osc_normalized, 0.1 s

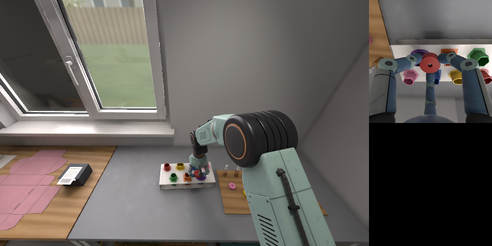R 519 161 134, -1 0 -100, 43 90 -1, 34, tips 0 -26 146, 21 12 146, -22 12 146. Base. Camera 57 213 799, 81 3 -58, 4 -100 0

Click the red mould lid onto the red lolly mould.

[0.060, 0.134, 0.021, 0.000, 0.000, 0.000, 0.72, 0.000, 0.000, 0.000, 0.000, 0.000, 0.000, 0.000, 0.000, 0.000, 0.000, 0.000, 0.000]
